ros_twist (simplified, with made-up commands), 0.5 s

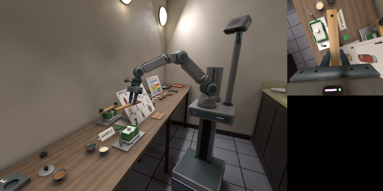R 629 -380 205, 33 -2 -94, -10 -99 -1, 31. Base. Camera 1310 233 516, -77 -58 -27, -60 80 -1

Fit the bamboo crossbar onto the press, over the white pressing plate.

twist: {linear: {x: 0.125, y: -0.014, z: -0.078}, angular: {x: 0.00, y: 0.00, z: 0.44}}
gripper: {position: 0.018}
cmd_vel: {linear: {x: 0.000, y: 0.000}, angular: {z: 0.000}}
